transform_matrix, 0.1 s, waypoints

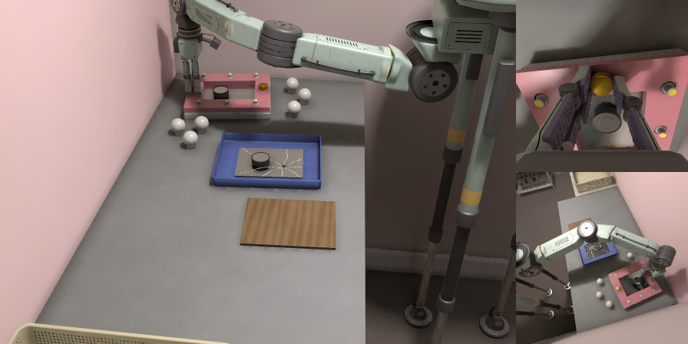R 851 -196 61, -1 0 -100, 2 -100 0, 26. Base. Camera 433 1373 860, 12 -81 -57, -99 -14 -2
matrix: 1.000 0.018 -0.007 0.851 0.018 -1.000 0.001 -0.196 -0.007 -0.002 -1.000 0.061; gripper: 0.026
base: 0.000 0.000 0.000

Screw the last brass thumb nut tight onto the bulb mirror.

matrix: 0.896 -0.444 -0.006 0.852 -0.444 -0.896 0.004 -0.196 -0.007 -0.001 -1.000 0.062; gripper: 0.024
base: 0.000 -0.001 0.000
